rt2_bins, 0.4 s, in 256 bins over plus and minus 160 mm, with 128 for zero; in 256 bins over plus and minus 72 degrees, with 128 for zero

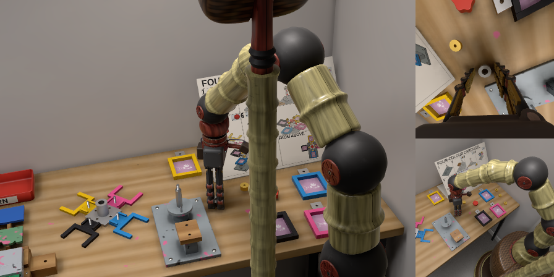R 512 217 23, 0 0 -100, -96 27 0, 51. Camera -799 341 1059, 84 -7 -54, -11 -99 -5

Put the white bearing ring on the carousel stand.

0 128 128 128 128 128 128 200
